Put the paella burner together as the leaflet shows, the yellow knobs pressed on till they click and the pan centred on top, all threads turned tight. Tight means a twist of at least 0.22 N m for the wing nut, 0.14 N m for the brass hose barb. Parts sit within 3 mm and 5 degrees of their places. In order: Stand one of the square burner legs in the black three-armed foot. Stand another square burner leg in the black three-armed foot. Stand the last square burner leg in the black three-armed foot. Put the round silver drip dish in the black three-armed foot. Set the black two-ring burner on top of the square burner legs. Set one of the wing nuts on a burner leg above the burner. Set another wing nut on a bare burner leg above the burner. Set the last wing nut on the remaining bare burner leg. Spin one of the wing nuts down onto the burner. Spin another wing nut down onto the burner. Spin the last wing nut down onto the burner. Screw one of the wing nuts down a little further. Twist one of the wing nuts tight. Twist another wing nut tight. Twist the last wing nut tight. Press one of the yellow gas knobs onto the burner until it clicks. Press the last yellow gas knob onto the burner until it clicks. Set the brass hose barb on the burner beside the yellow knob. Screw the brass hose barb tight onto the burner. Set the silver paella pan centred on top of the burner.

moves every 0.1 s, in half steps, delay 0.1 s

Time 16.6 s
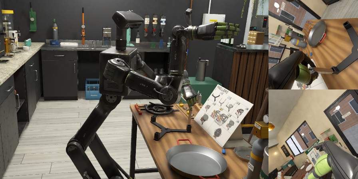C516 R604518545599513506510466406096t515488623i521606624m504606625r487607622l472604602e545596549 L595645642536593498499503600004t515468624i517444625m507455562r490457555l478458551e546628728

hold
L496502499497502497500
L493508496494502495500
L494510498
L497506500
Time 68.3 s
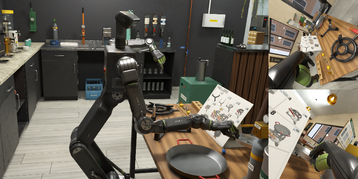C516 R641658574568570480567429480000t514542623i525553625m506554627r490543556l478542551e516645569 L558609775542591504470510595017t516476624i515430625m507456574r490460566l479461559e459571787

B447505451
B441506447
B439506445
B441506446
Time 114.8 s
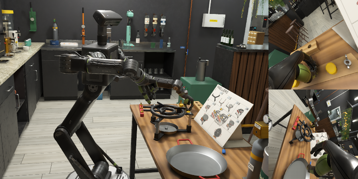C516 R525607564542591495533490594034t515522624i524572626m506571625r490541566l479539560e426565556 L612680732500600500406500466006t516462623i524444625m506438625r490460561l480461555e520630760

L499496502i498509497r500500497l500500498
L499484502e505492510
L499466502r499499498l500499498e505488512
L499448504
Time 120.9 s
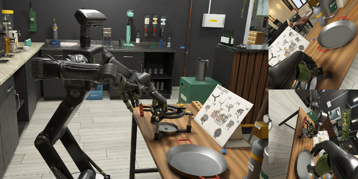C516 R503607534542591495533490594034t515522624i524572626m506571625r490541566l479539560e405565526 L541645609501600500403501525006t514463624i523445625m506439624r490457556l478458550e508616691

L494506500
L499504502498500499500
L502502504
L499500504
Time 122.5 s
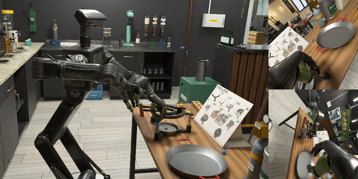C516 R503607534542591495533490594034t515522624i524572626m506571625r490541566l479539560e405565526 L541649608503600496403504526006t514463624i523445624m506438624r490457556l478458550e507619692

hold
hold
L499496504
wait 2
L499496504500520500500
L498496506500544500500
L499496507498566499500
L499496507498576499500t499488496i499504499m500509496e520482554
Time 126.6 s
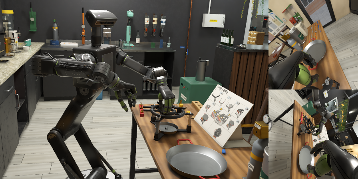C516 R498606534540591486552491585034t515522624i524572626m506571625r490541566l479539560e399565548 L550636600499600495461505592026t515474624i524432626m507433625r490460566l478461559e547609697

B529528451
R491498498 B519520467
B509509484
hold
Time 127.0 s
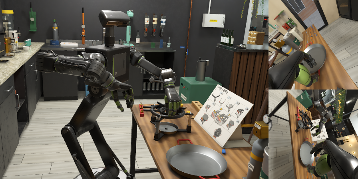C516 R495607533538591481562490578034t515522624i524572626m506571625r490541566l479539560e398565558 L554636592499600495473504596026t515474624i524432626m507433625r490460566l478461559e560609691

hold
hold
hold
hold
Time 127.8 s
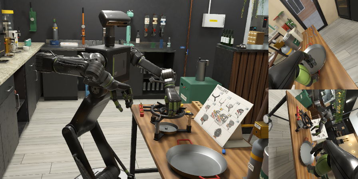C516 R493607533538591481562490578034t515522624i524572626m506571625r490541566l479539560e398565558 L554636592499600495473505596026t515474624i524432626m507433625r490460566l478461559e561609690

L537496540494502492500t501496499i500503499m500502499
L560498562489502488500t500501500i500501500m500501500
L575498578488502487500t500500501
L583498590487502484500
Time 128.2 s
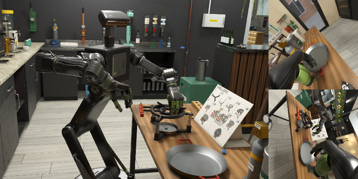C516 R493607533538591481562490578034t515522624i524572626m506571625r490541566l479539560e398565558 L561635598504599491474510596022t515472624i524435625m507434625r490460566l478461559e564611700

L585498594487504484500t500499500
L581502596487504484500
L580504598490504484500e498488612
L576506602493504483500e492480607
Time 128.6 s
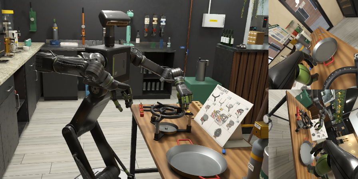C516 R493607533538591481562490578034t515522624i524572626m506571625r490541566l479539560e398565558 L581636620517597480479523595023t515472624i524434626m507434625r490460566l478461559e565611730

L573508605496502483500e485478600
L568512608499502486500
L562516612502502486500
L554518612505502488500
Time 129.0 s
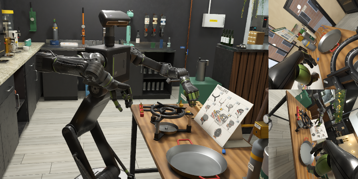C516 R493607533538591481562490578034t515522624i524572626m506571625r490541566l479539560e398565558 L596638639526594477483527595023t515472624i524434626m507434625r490460566l478461559e563607747

L547520617508502491500
L540522619508502494500
L536524621511502496500
L529524620513502500500
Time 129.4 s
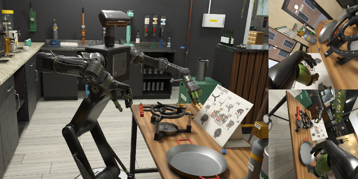C516 R493607533538591481562490578034t515522624i524572626m506571625r490541566l479539560e398565558 L606642664533593481487524596023t515472624i524434626m507434625r490460566l478461559e556600764

L522526622513502503500
L512530621512502508500
L506532622512504510500
L500536622510504513500
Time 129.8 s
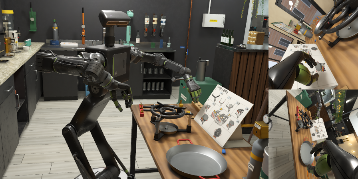C516 R493607533538591481562490578034t515522624i524572626m506571625r490541566l479539560e398565558 L611648690530595489487515598023t515472624i524434626m507434625r490460566l478461559e548593776

L495540620508504518500
L490542618509504521500
L489542614507504522500
L487542610507504522500
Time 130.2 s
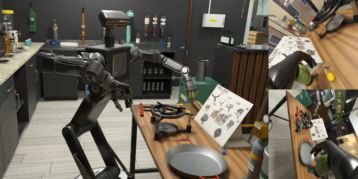C516 R493607533538591481562490578034t515522624i524572626m506571625r490541566l479539560e398565558 L611657716518598495489507599023t515472624i524434626m507434625r490460566l478461559e542588782

L485540603506504521500
L487532579504502517500
L490524555504502514500
L494512529
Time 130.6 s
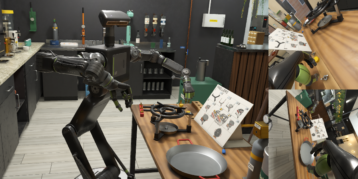C516 R493606534538591481562490578034t515522624i524572626m506571625r490541566l479539560e398565558 L607666739503600499490501600023t515472624i524434626m507434625r490460566l478461559e542589782

hold
hold
hold
hold
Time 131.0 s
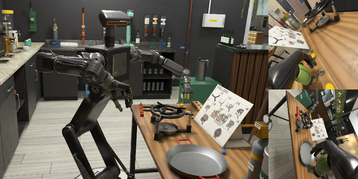C516 R493606533538591481562490578034t515522624i524572626m506571625r490541566l479539560e398565558 L607668741500600500491500600023t515472624i524434626m507434625r490460566l478461559e542589782

hold
L498498499
hold
L498498499
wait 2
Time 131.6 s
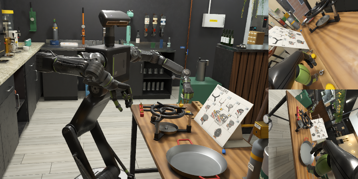C516 R493606533538591481562490578034t515522624i524572626m506571625r490541566l479539560e398565558 L607668741500600500491500600023t515472624i524434626m507434625r490460566l478461559e542589782

L499516502
L499534502
L500546500e512522486
L502548501
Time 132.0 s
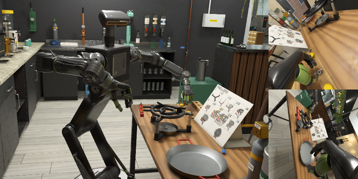C516 R493607533538591481562490578034t515522624i524572626m506571625r490541566l479539560e398565558 L606672741500600500491500600023t515472624i524434626m507434625r490460566l478461559e542592781

L500540500500500500500
L497530500
L499514502
hold
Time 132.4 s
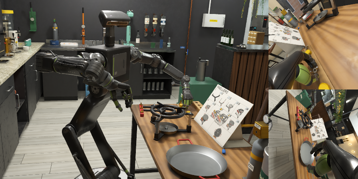C516 R493606533538591481562490578034t515522624i524572626m506571625r490541566l479539560e398565558 L607681741500600500491500600023t515472624i524434626m507434625r490460566l478461559e544596778

hold
Lt500496500i500506500m500505500
hold
Lt500496500i500506500m500505500
Lt500496500i500507500m500505500
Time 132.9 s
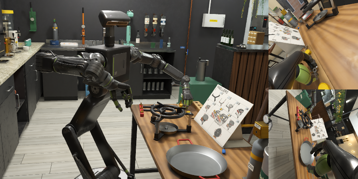C516 R493606533538591481562490578034t515522624i524572626m506571625r490541566l479539560e398565558 L607681741500600500491500600017t515469624i524438626m507438625r490460566l478461559e544597778

Li500506500m500505500
Lt500501500i500507499m500506500
Lt500495499i499504499m500502499
Lt501486495i498506497m499504497r500500498l501500498
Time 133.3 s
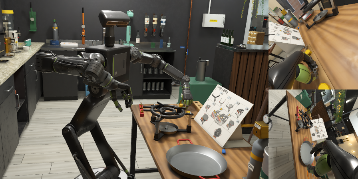C516 R493607533538591481562490578034t515522624i524572626m506571625r490541566l479539560e398565558 L607680741500600500491500600011t515469625i525443626m507442626r490460566l478461559e544596778

Lt502477492i497508496m499507495r500500497
Lt503477492i498510496m499509496l501499497
Lt503480493i498511496m500510495r500500497
Lr500500497l500500498
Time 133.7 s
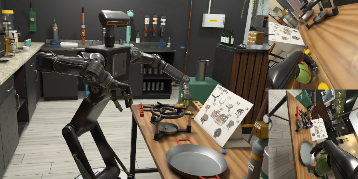C516 R493606533538591481562490578034t515522624i524572626m506571625r490541566l479539560e398565558 L607681741500600500491500600007t514465624i524444625m506442625r490460563l479460557e544597778

Lt504481493l500500498
Lr500500497l500500498
hold
L498496499r500499497l500499498
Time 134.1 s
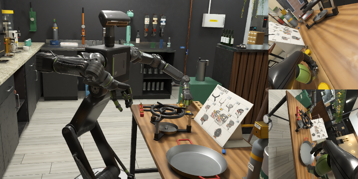C516 R493607533538591481562490578034t515522624i524572626m506571625r490541566l479539560e398565558 L607681741500600500491500600007t514465624i524444625m507442625r491460559l479460554e544597778

L500480500
L500458500
L498436496500500497500t505480493r499499498l500499498
L495426485501500493500
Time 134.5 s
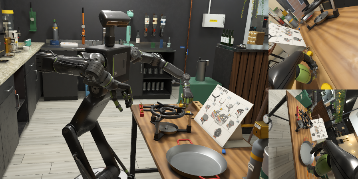C516 R493606533538591481562490578034t515522624i524572626m506571625r490541566l479539560e398565558 L607675741500600500491500600007t514465624i525444625m507442625r491459557l478459552e544594779

L489432451500496482500
L484446415498494469500
L479456392497494463500
L479462384494494464500
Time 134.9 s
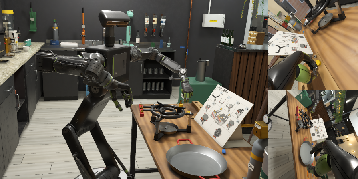C516 R493606533538591481562490578034t515522624i524572626m506571625r490541566l479539560e398565558 L605661725520598500488502599007t515465624i525444626m507442625r490458556l478458551e538582785

L481464384491496471500
L482464386487496478500
L485464386486494485500
L484464381487494491500
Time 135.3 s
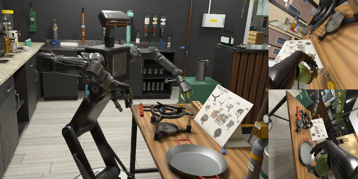C516 R493607533538591481562490578034t515522624i524572626m506571625r490541566l479539560e398565558 L602654703536593494486511598007t515465624i525444626m507442625r490458556l478458551e539583785

L487462380489494501500
L488460382489496509500e548556444
L488460382493494518500
L488462382499494523500
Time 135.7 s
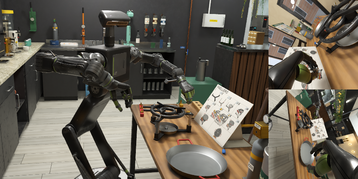C516 R493607533538591481562490578034t515522624i524572626m506571625r490541566l479539560e398565558 L599646677534593488482519597007t515465624i525444626m507442625r490458556l478458551e547595776

L490462380505494531500
L491462382511494536500
L491476394514496533500
L491496416512496526500
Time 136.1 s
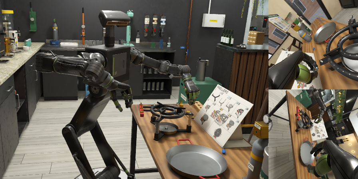C516 R493607533538591481562490578034t515522624i524572626m506571625r490541566l479539560e398565558 L596639649509600496474506596007t515465624i525444626m507442625r490458556l478458551e564605745

L493518449507496517500
L496532480503498508500
R499496507 L498526499
L500512503
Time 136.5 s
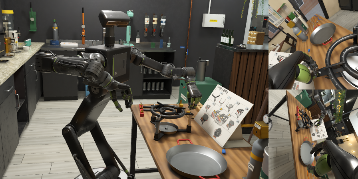C516 R493607533538591481562490578034t515522624i524572626m506571625r490541566l479539560e398565558 L595644641500600500472500596007t515465624i525444626m507442625r490458556l478458551e566607736

hold
hold
L498506506493500499500
L496512510489500501500
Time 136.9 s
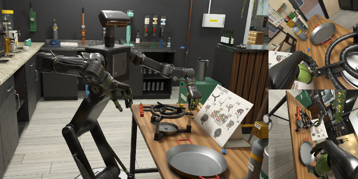C516 R493607533538591481562490578034t515522624i524572626m506571625r490541566l479539560e398565558 L595645641501600499472501596007t515465624i525444626m507442625r490458556l478458551e566608736

L498512511492500501500t505480492r500499500
L500506506
L500502500
L501502498
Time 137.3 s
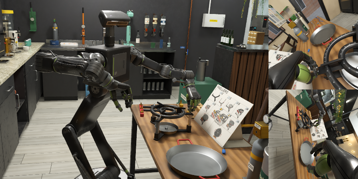C516 R493607533538591481562490578034t515522624i524572626m506571625r490541566l479539560e398565558 L595647642500600495472505596007t516465624i525444626m507442625r490458556l478458551e564610739

L500500503
hold
L496498505
hold
